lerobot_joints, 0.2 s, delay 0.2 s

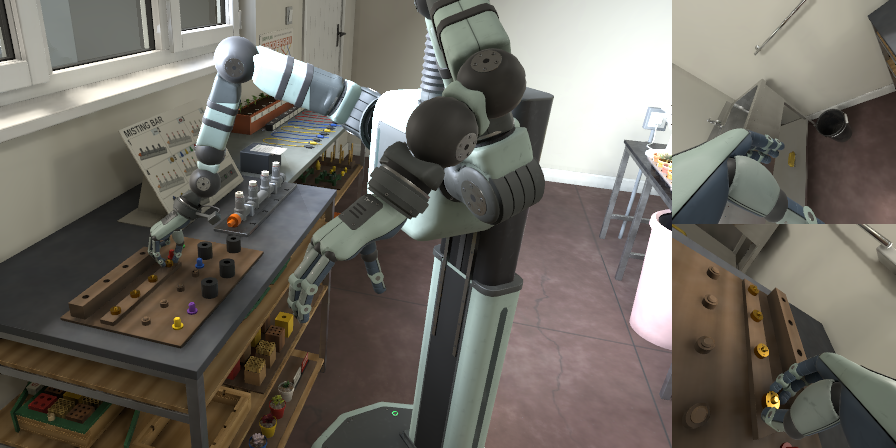R joints 118 16 -21 106 -27 24 -25, 502 -342 36, 1 0 -100, 100 3 1, 14, tips 12 25 104, 20 52 106, 5 50 105, -8 34 49. L joints 160 -14 -62 125 -56 -16 -18, 408 352 344, 0 0 -100, -100 0 0, 81, tips 13 10 103, 18 -89 104, 3 -89 105, -11 -90 102. Torso joints 709. Base. Camera 631 789 662, -40 -81 -43, -91 42 5
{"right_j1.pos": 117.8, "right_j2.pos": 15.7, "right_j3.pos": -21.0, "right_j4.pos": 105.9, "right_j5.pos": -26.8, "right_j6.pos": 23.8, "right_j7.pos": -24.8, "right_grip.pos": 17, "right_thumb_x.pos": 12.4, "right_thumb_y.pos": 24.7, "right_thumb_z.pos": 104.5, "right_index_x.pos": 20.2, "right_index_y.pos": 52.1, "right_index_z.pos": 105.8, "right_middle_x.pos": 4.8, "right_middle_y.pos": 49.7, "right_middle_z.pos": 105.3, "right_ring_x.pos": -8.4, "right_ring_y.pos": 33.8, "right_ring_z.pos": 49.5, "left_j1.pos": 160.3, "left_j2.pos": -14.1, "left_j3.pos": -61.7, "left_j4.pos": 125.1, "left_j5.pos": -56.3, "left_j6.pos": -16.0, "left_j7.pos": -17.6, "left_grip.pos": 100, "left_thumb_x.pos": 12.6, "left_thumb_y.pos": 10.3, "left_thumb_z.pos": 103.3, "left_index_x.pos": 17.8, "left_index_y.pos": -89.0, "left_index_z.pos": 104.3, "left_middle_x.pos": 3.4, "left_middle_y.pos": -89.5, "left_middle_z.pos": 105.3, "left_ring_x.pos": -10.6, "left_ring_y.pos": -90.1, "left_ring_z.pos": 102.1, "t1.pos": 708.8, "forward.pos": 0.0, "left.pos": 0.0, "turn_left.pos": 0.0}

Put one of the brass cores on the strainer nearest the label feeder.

{"right_j1.pos": 128.3, "right_j2.pos": 16.8, "right_j3.pos": -27.3, "right_j4.pos": 114.4, "right_j5.pos": -27.8, "right_j6.pos": 21.8, "right_j7.pos": -26.1, "right_grip.pos": 0, "right_thumb_x.pos": 13.4, "right_thumb_y.pos": 32.7, "right_thumb_z.pos": 102.4, "right_index_x.pos": 19.1, "right_index_y.pos": 46.7, "right_index_z.pos": 104.3, "right_middle_x.pos": 4.8, "right_middle_y.pos": 47.2, "right_middle_z.pos": 104.4, "right_ring_x.pos": -8.4, "right_ring_y.pos": 34.7, "right_ring_z.pos": 48.0, "left_j1.pos": 160.4, "left_j2.pos": -14.3, "left_j3.pos": -61.7, "left_j4.pos": 125.2, "left_j5.pos": -56.3, "left_j6.pos": -16.0, "left_j7.pos": -17.6, "left_grip.pos": 100, "left_thumb_x.pos": 12.6, "left_thumb_y.pos": 10.3, "left_thumb_z.pos": 103.3, "left_index_x.pos": 17.8, "left_index_y.pos": -89.0, "left_index_z.pos": 104.3, "left_middle_x.pos": 3.4, "left_middle_y.pos": -89.5, "left_middle_z.pos": 105.3, "left_ring_x.pos": -10.6, "left_ring_y.pos": -90.1, "left_ring_z.pos": 102.1, "t1.pos": 708.9, "forward.pos": 0.0, "left.pos": 0.0, "turn_left.pos": 0.0}
